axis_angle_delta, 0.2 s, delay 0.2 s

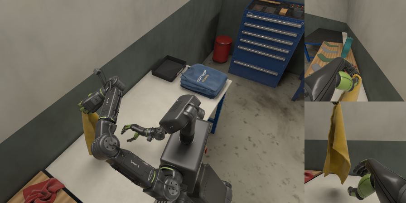R 424 -68 183, 66 47 -58, 75 -35 57, 45, tips 15 17 124, 21 76 125, 4 77 125, -13 77 122, -28 79 109. L 550 35 548, 76 -12 -64, -15 -99 0, 0, tips 16 -43 122, 21 -57 125, 4 -55 124, -13 -53 121, -28 -55 109. Base. Camera -85 532 1294, 31 -61 -73, -92 -39 -6

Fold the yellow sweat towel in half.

right position: -1.0 1.7 -0.1; rotation: 0.84 -0.11 -0.54 14.4; gripper: 4.4; thumb: 0.0 0.1 0.0; index: 0.0 0.0 0.0; middle: 0.0 0.0 0.0; ring: 0.0 0.0 0.0; little: 0.0 0.0 0.0
left position: 0.0 0.0 0.0; gripper: 0.0; thumb: 0.1 -1.0 -0.4; index: -0.1 0.8 -0.3; middle: 0.0 0.2 -0.1; ring: 0.0 0.0 0.0; little: 0.0 0.0 0.0
base: 0.0 0.0 0.0
